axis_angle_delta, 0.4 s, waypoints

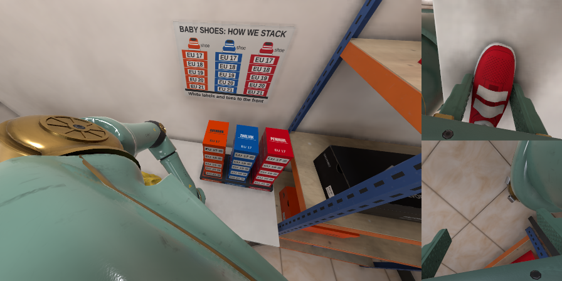R 26 -310 561, 0 1 -100, 1 100 1, 110. L 172 209 738, 0 -1 -100, 94 35 -1, 47. Base. Head 41 50. Camera 86 50 1507, 48 42 -77, 65 -76 0

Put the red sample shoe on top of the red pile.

right position: 0.0 0.0 0.0
left position: 0.0 0.0 2.6; gripper: 3.8
